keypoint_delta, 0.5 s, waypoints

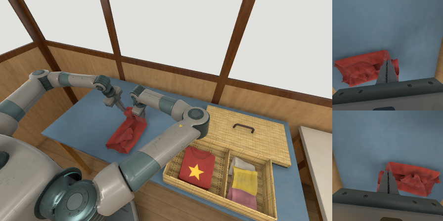R -149 744 661, -6 96 28, -41 23 -88, 3. L -287 743 719, 23 96 15, 38 -24 89, 3. Base. Camera 1658, 1 72 69, 100 -1 0

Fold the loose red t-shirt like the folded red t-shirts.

R497495492503498506499501499 L496495492503499506500501498 B409504500
